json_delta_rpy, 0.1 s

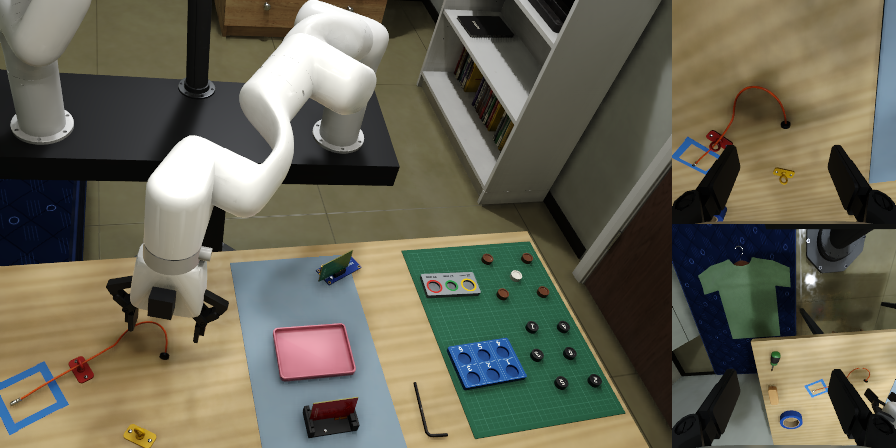R 414 -405 1080, 0 0 -100, 0 100 0, 89. L 677 -68 882, 9 -6 -99, 23 97 -3, 89. Camera 1243 -62 1733, -65 25 -72, 16 97 18

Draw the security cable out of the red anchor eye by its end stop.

{"left": {"position": {"x": 0.6, "y": -0.2, "z": -4.7}, "grip": 0.55}}
